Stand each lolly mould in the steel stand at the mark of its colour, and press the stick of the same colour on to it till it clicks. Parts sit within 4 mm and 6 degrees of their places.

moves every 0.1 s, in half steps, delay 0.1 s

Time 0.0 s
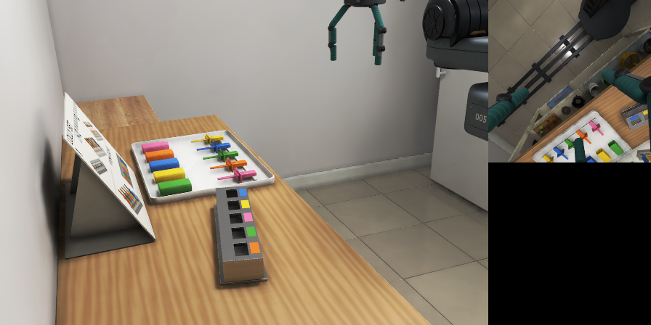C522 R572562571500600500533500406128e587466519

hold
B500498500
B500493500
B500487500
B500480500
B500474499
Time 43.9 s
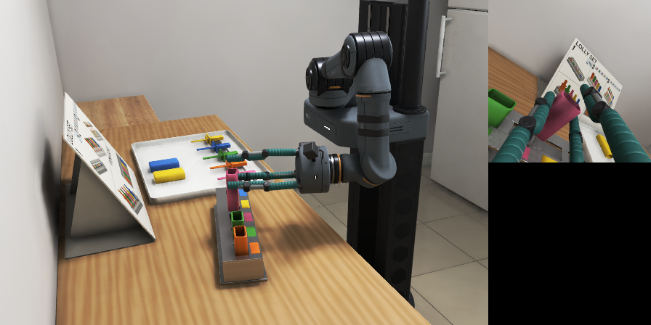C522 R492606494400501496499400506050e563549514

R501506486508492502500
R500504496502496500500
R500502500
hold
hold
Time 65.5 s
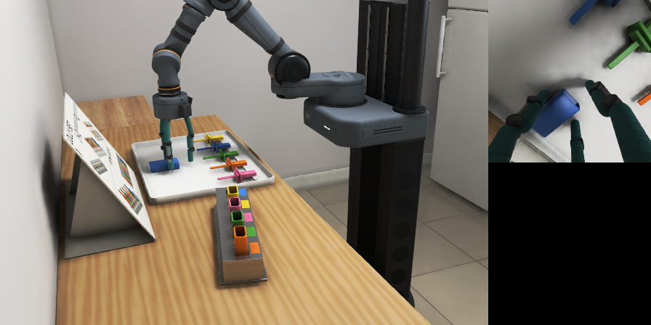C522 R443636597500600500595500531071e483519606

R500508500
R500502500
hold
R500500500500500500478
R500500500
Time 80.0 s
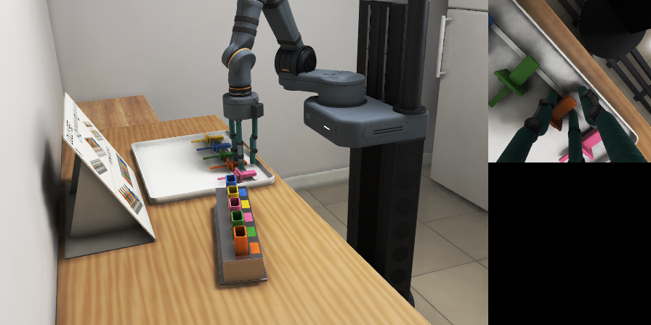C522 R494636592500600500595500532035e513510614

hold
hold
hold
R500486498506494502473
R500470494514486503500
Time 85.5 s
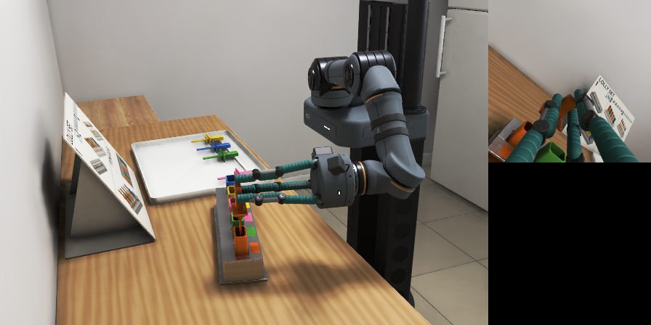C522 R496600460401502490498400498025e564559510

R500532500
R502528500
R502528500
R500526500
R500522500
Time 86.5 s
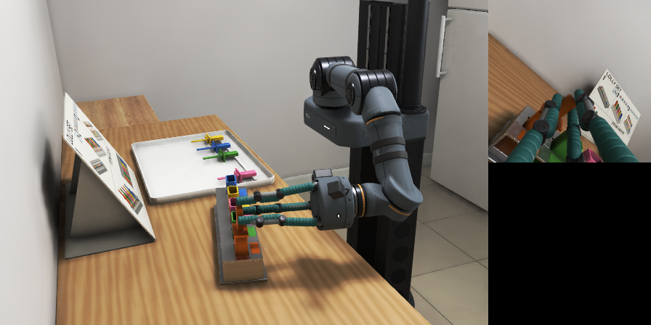C522 R496609460401501490500400498025e564567509

hold
R500490500
R500474500
R500472500
hold
hold
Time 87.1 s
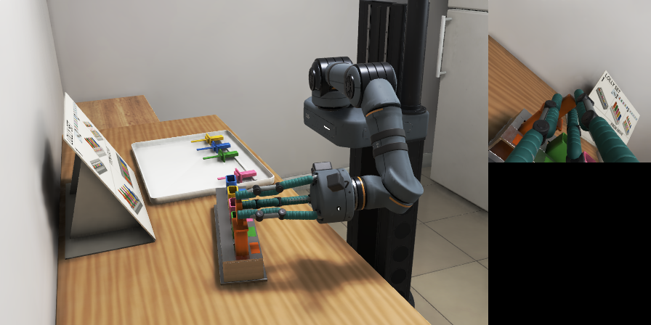C522 R496605460401502490498400498025e564563509

hold
hold
hold
R500512500
R500522500
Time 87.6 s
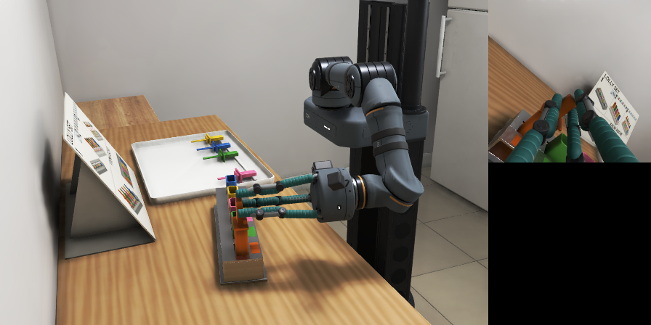C522 R496606460401502490498400498025e564563509

R500520500
R500510500500500500516
R500504500
hold
hold
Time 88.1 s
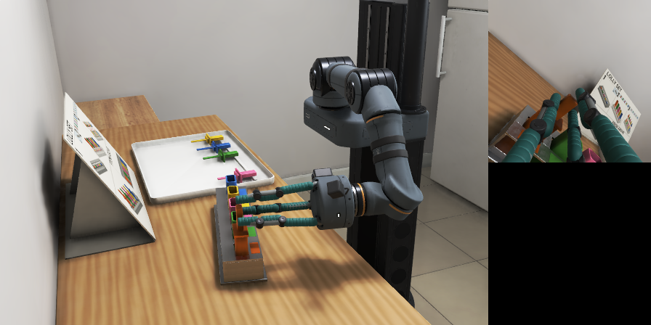C522 R496609460401502490498400498039e564566509

hold
hold
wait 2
R510490504
R520478509498500500500
R529472519494506498500
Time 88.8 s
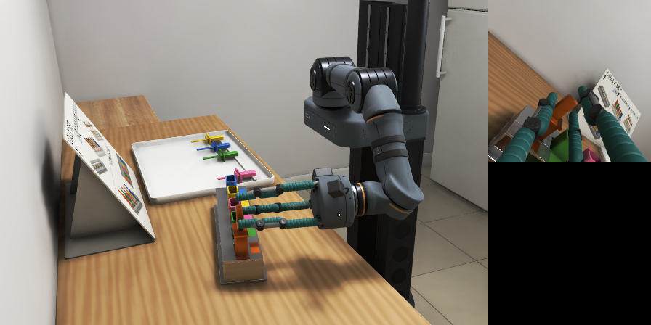C522 R498608460401502490498400498042e566563509

R529468529488514497515
R530470543480520495500
R527474557476526495500
R519480567476528495500
R511488572476528495500
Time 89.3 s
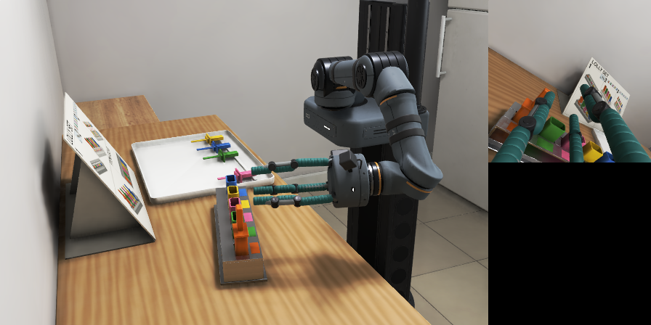C522 R505600471400506505495401515057e570555511

R506492574474528495500
R504496574474528495500
R502500574476528495500
R498502574476530495500
R496504574476530495500e471476519
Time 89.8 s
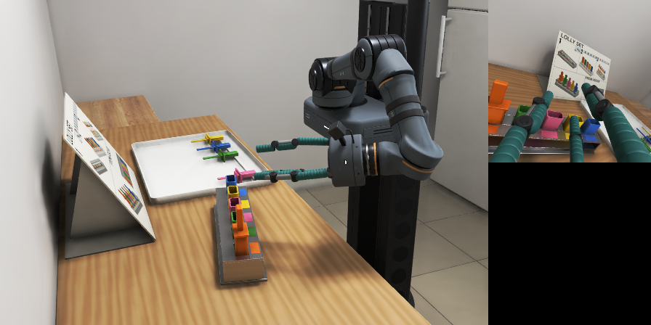C522 R507598491405514527497408539056e567547515

R496506574476528495500e467478524
R494508574474528495500
R493508572474528495500
R493510572476528493500
R493512572476528493500
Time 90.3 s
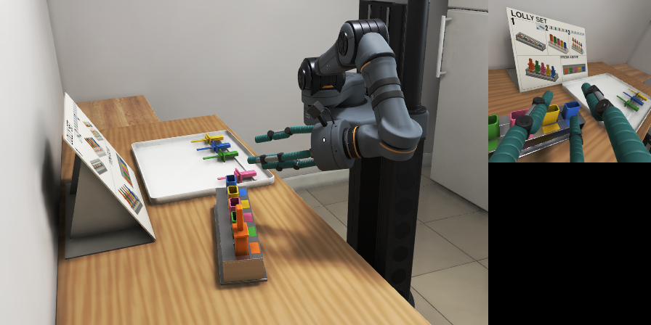C522 R506600511415528545506420560056e558539523

R491512570476528493500
R491512570476528493500
R491512570476528493500
R491512568476528493500
R491514568474528493500
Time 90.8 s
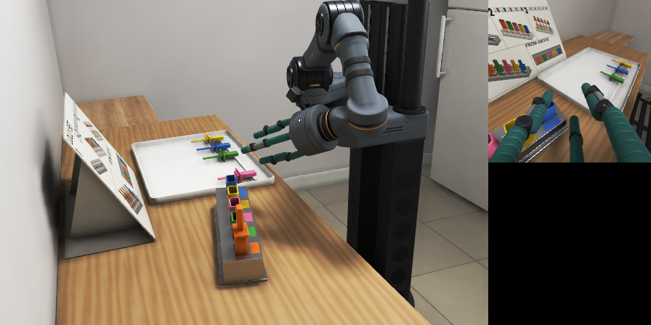C522 R503603531430544556519436574056e547530534

R491514568474528495500
R489514569476526493500
R489514567476526493500e453472570
R489514567476528493500
R489516567476528493500
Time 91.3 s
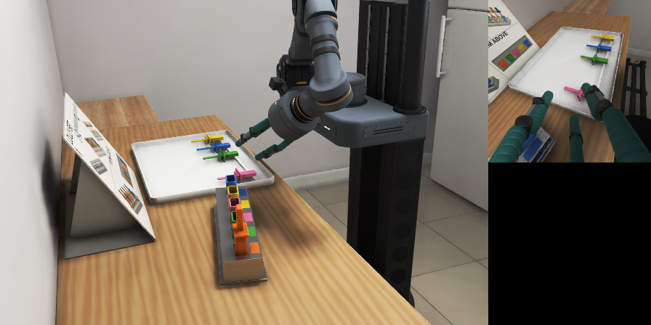C522 R501607550447562559536454581056e535522552

R489516567474528493500
R489516565474526493500
R487516565476526493500
R487516565476526493500
R489516565474526493500
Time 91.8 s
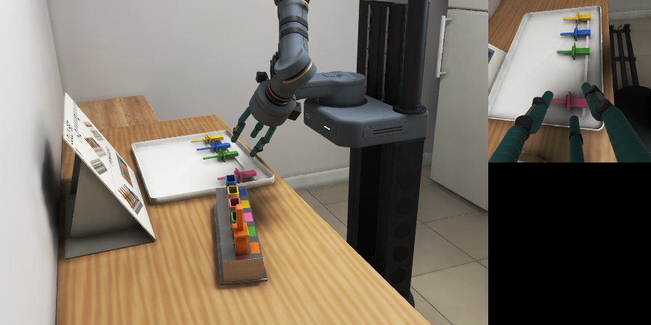C522 R497612568466578553554471579056e525513575

R489518565474528493500
R487518565476528493500
R485518563476526493500
R485516563476526495500
R487516563476526495500
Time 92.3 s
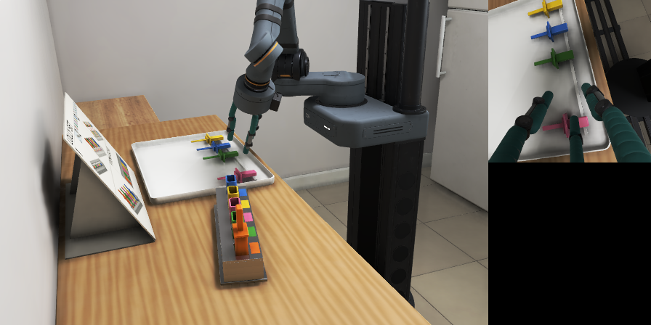C522 R493617586482590539572485568057e520508599

R487518563474526495500
R485520563474526495500
R485520563476526493500
R485518559476526493500
R485518553474526495500
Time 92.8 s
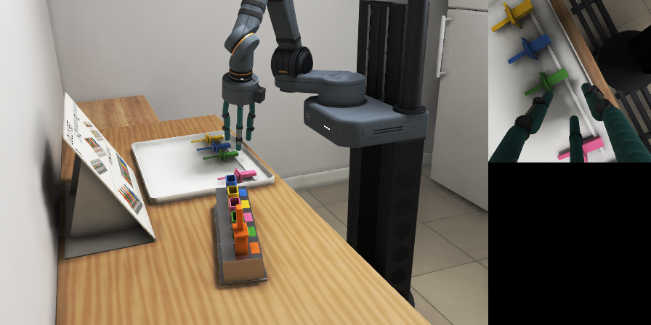C522 R489623603495598519587495550056e519505621

R488518547476524495500
R492514534480520497500
R493510520486516499500
R496506510
R500502502498502500500
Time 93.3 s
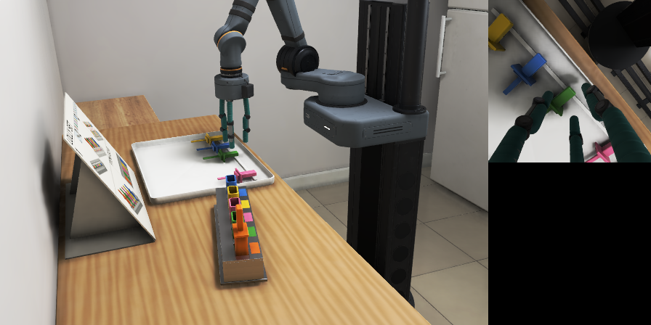C522 R487627612500600501595500532056e518506631

R500500500
hold
R500502500500500500485
R500514498e492512498
R500528496500502498500e482520495
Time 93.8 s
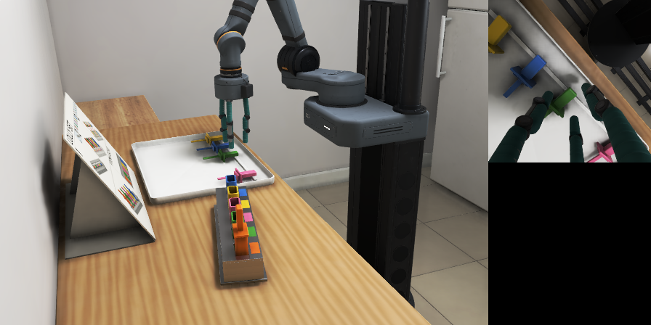C522 R486627612500600500595500532054e517507631

R500534498
R500534498
R500526500
R502514500
hold
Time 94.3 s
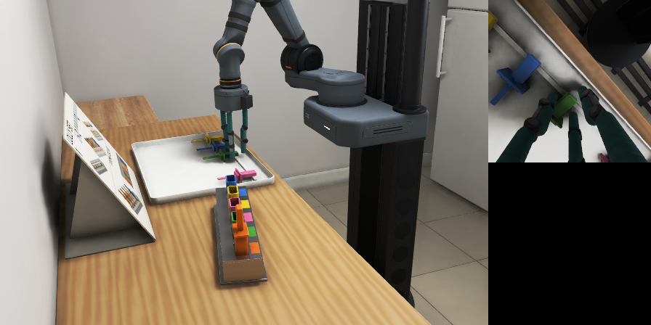C522 R486635612501600500595499531042e512511628

hold
R498500500
R498500500500498500483
R500500500
hold
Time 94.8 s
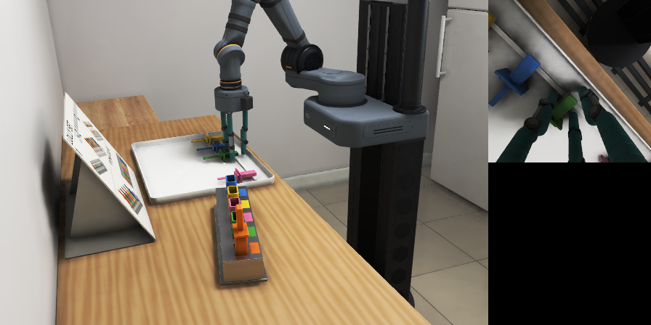C522 R486636612500600500595499532039e512511628

hold
hold
hold
hold
hold
R500488496506494502473
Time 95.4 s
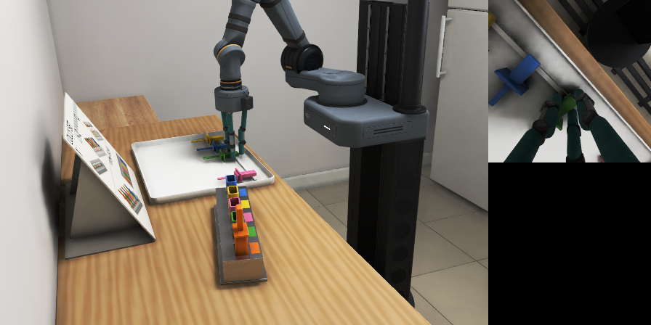C522 R487636612500600500595500532027e512511628

R502474490514486503500
R503466478520480503500
R504466468524476505500
R504466458526474505500
R504464448526474505500
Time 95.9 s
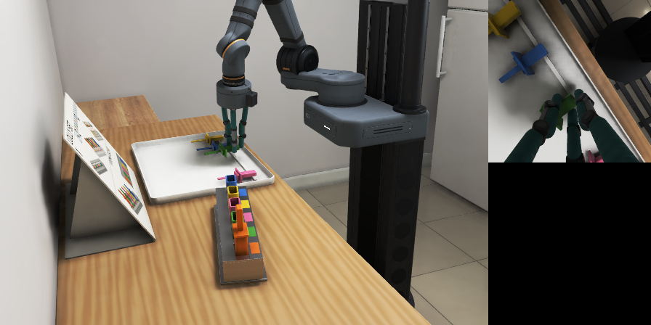C522 R487627605495598518587496550026e516508619

R505466446526474505500
R507468446526474505500
R507470444526474505500
R507472442526472505500
R507474440526472505500
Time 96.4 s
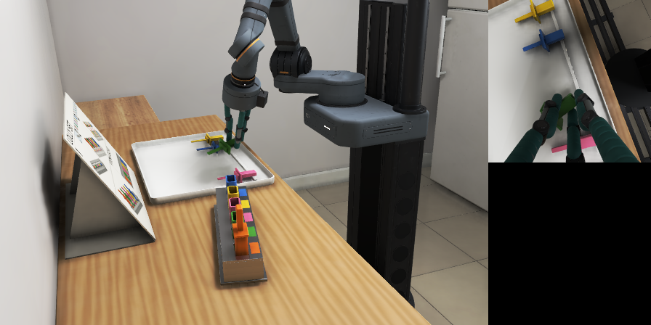C522 R489618590483591538572485567025e518509600

R507474440526474505500
R505474442526474505500
R505476442526474505500
R507476440526474505500
R507476440526472505500
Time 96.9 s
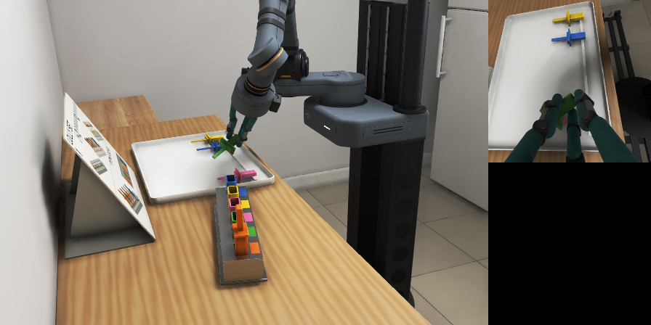C522 R491611574468579553555470578025e522513578

R505476440526472505500
R505478440526472507500
R505478438526472507500
R507478436526472505500
R507478438526474505500
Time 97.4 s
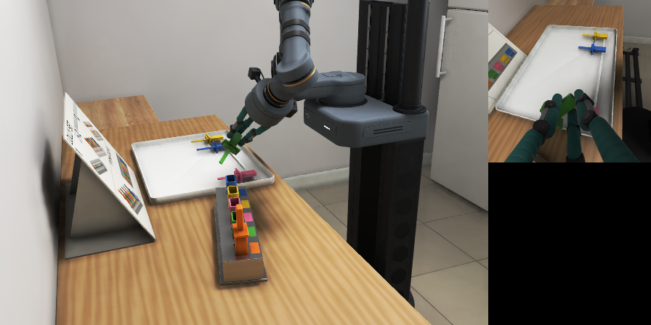C522 R493604556450563559536453580025e530519558

R505480438526474507500
R505480438526472507500
R505480436526472505500
R505480436526472505500
R503482436526472505500
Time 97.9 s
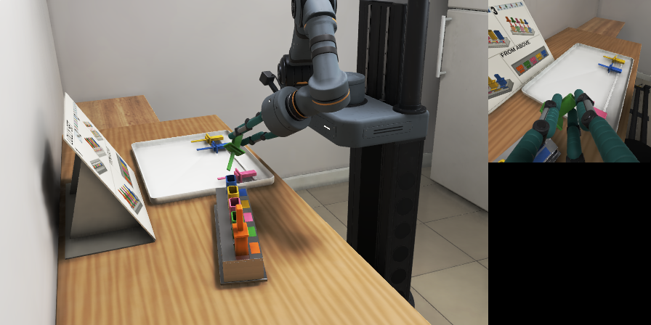C522 R494598539433546558519435574025e540526541

R503482436526472507500
R505482436526474507500
R505482434526472507500e534530466
R505482434524472505500e533526470
R503484436524472505500
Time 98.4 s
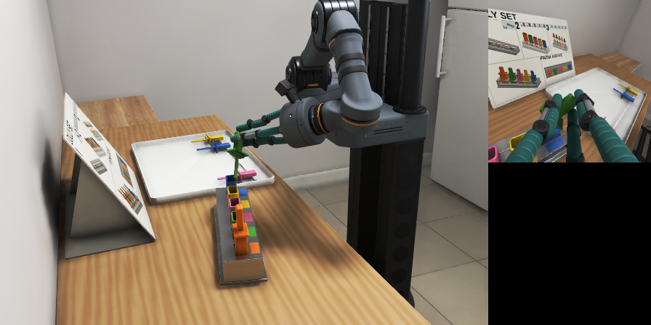C522 R495593521417529548505419559025e550533530

R505484434526472505500
R505486432526472507500
R505486432524472507500
R503488432524472505500
R503490432524472505500
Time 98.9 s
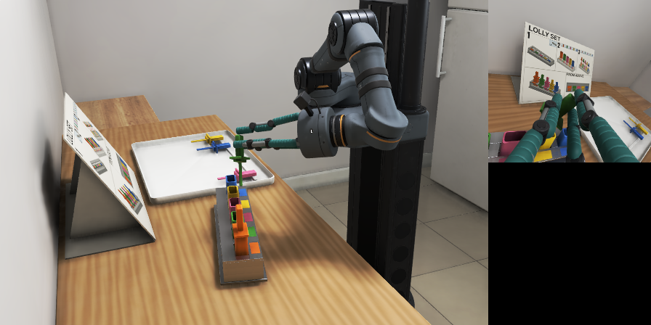C522 R497589502406515530497407537025e558538523

R503492432524472505500
R503494430524474505500
R501496430524474505500
R499500432524472505500
R497508440526472505500
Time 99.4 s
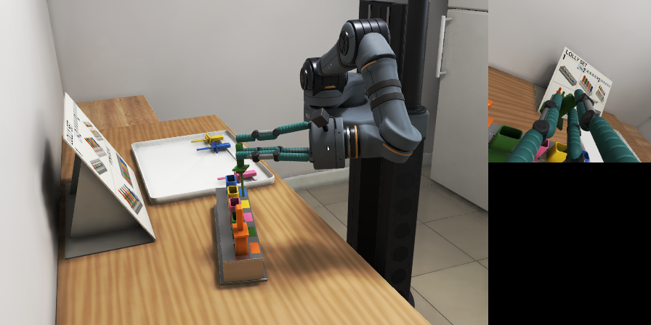C522 R497588483401506508495401513025e562543519

R494514452524472505500
R492518468520476503500
R493518484514484501500
R496512492508492500500
R500504498
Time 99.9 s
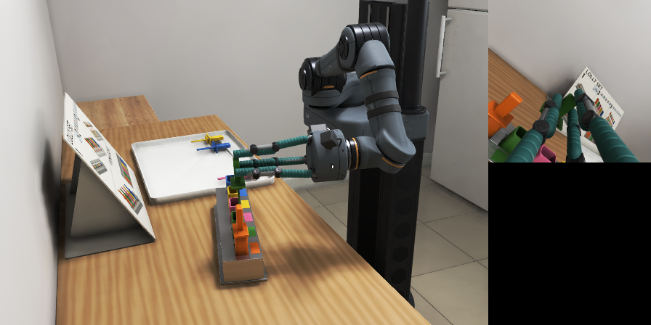C522 R495592475400503491497400496025e561544519

R500500502500500500500
hold
hold
R498506500
R496514500502500500500
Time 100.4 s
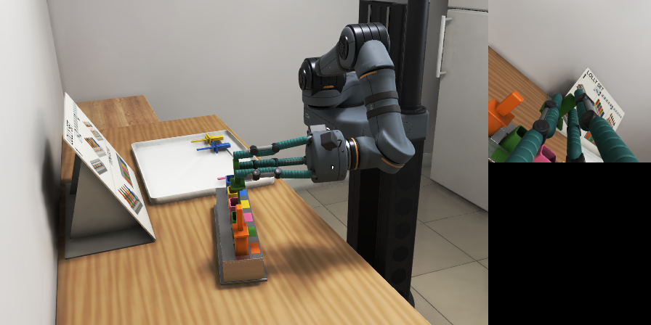C522 R495593475400503491497400496025e561544519

R496526500
R498536500502500498500
R502542500e500532494
R502540500
R500534500
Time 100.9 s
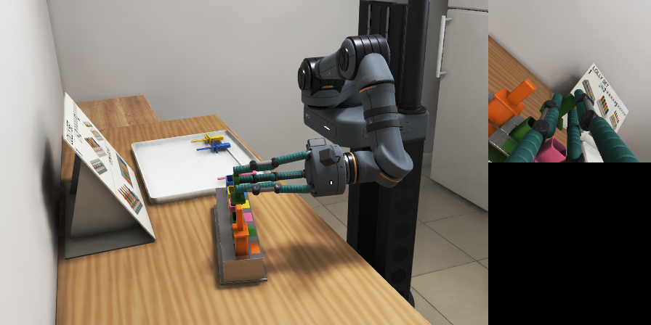C522 R495602475400504491497400494025e561552516

R500526500
R500522500
R500520500
R500520500
R502516500
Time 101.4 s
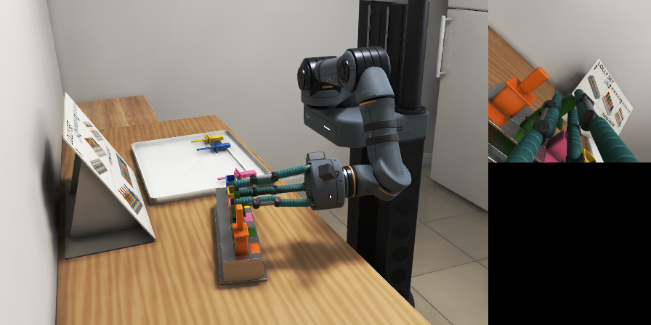C522 R495609475400504491497400494025e562557515

R502514500
R500512500500500500500
R500514500
hold
hold
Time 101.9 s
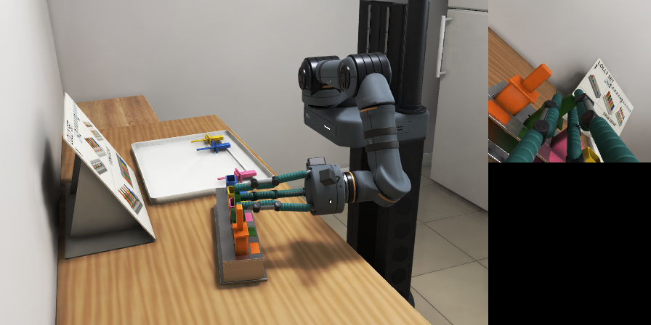C522 R495610476400502491499400496025e562559514

R500512498
R500506498
R500488498
R500474500
R500474502
hold
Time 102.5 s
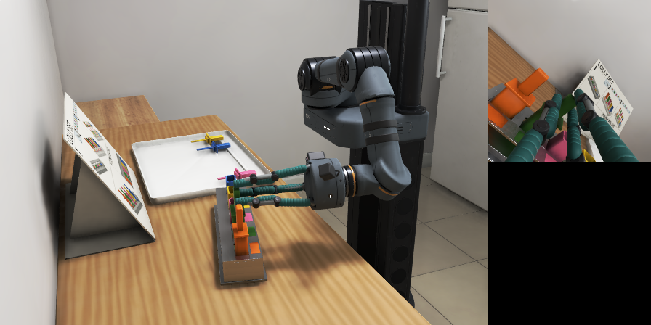C522 R495606475400504491497400495025e561554515

hold
hold
hold
R502512500
R502522500
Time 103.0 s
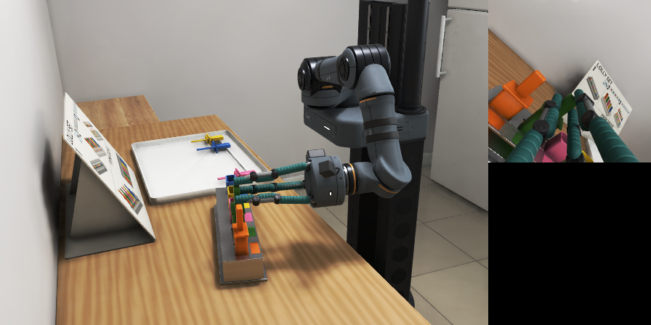C522 R495607475400503491497400495025e562555515

R502520500
R500512500500500498516
hold
hold
hold
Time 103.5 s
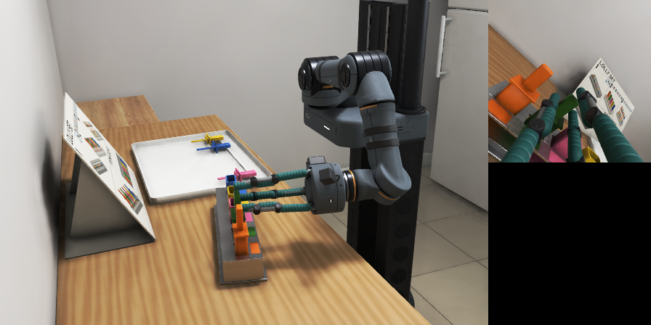C522 R495610475400504491497400495042e562558514

hold
hold
R510496504494506498500
R518492507488514499500
R527490511482522497500
R531488517476526495514
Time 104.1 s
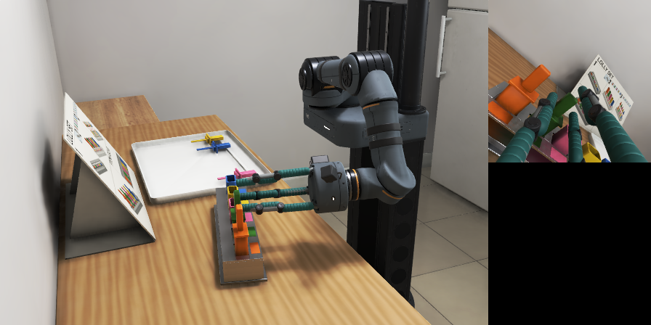C522 R498608476400504498496400501042e564558513

R531488527474526495500
R530490537476526497500
R526494543476526497500
R522496543474526495500
R514498547474528495500
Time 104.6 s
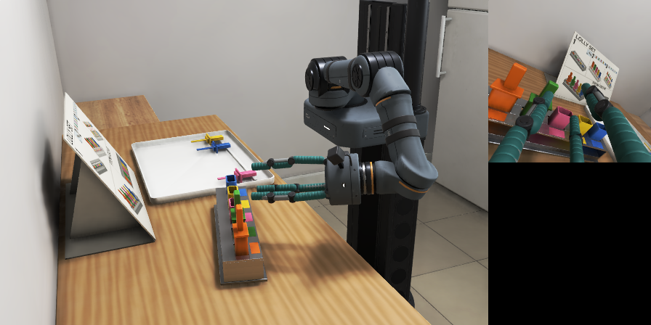C522 R506606485403511521495404527056e568557512

R512500549476528495500
R508504550476528495500
R508504550476528495500
R504506550476526495500
R502506552476526495500e469484520
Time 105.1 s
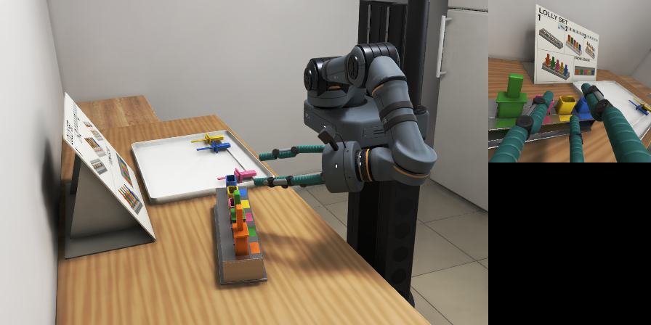C522 R509606499412523541500413550056e564552515

R502508550476528495500
R500508550474528495500
R500508548474528495500
R500508548476528495500
R498510548476528495500
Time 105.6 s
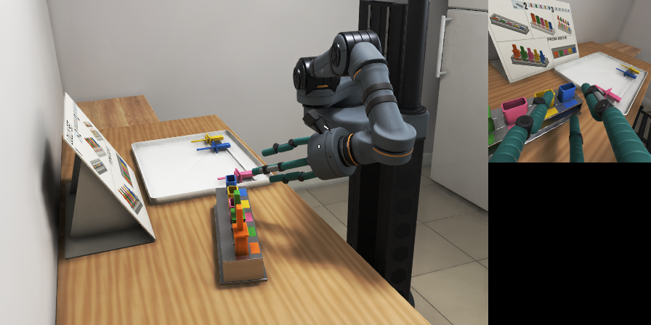C522 R509608512425539554512428568056e554546521

R496510548476528495500
R496510548476528495500
R498510548476528493500
R498512546474526493500
R496512546474526495500
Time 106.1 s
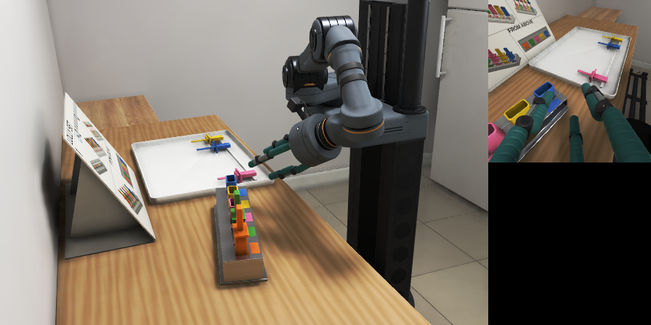C522 R509611526442556560528445578056e543538533

R494510546476528495500
R494510544476528493500e455480562
R494512544476528493500e457480564
R494512546474526493500
R494512542474526495500
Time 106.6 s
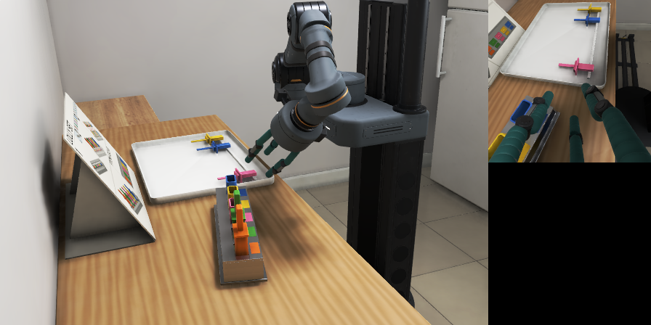C522 R507615538460572557546462580056e532531550

R494510542476528495500
R494512544476528493500
R492512544474526493500
R492512542474526495500
R492512542476528495500
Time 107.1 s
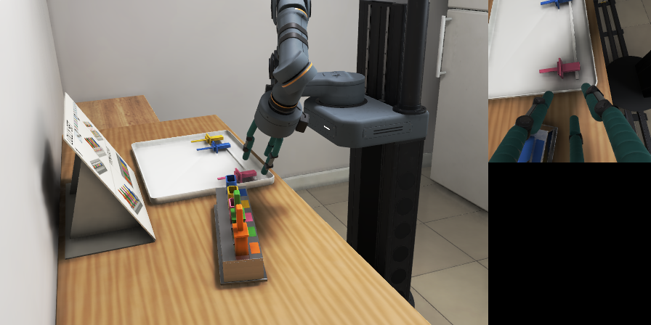C522 R505618550477586545565479573056e525524570

R492512542476528493500
R490512543474526493500
R490512543474526493500
R492514540476526495500
R490514541476526495500
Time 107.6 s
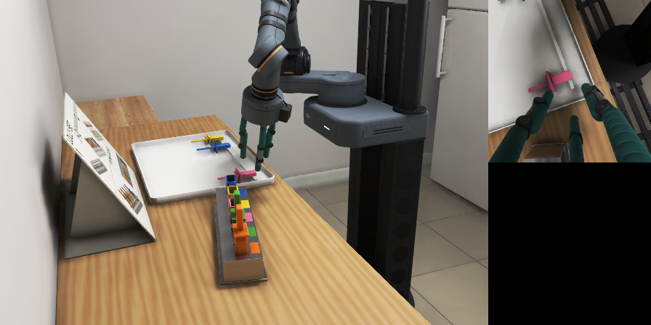C522 R502622562491596527581492558056e521518592

R490514541474526495500
R490512537474526493500
R491512528476526493500e503494564
R493512520480522495500
R497508514486516497500
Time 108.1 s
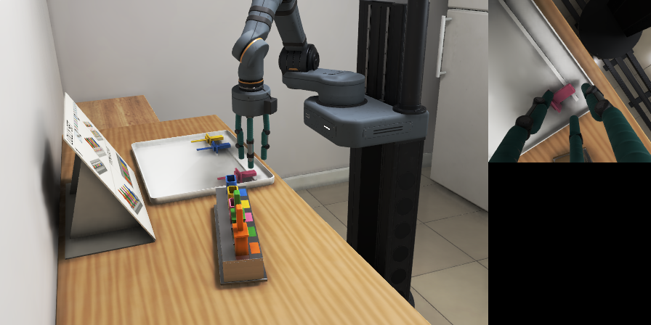C522 R500626571499600505593499537056e522515610

R498504506492508498500
hold
hold
hold
hold
R504516500500500500486
